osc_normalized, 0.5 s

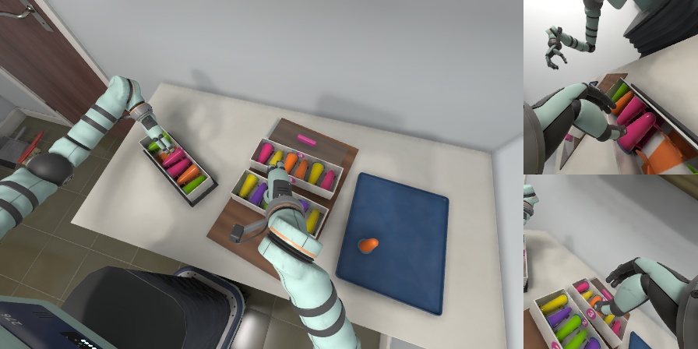R 496 -200 273, 22 31 -93, 92 26 30, 38, tips 13 14 104, 18 64 105, 3 65 105. L 539 196 99, -9 -25 -96, 37 89 -27, 34, tips 13 -16 104, 18 -62 105, 4 -62 105. Base. Camera 317 -292 760, 36 22 -91, 43 -90 -5

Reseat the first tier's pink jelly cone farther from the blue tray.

[0.000, 0.000, 0.000, 0.000, 0.000, 0.000, 0.05, 0.000, 0.000, 0.000, 0.000, 0.000, 0.000, 0.000, 0.000, 0.000, 0.008, 0.032, -0.145, 0.000, 0.000, 0.000, 0.16, 0.000, 0.000, 0.000, 0.000, 0.000, 0.000, 0.000, 0.000, 0.000, 0.000, 0.000, 0.000]
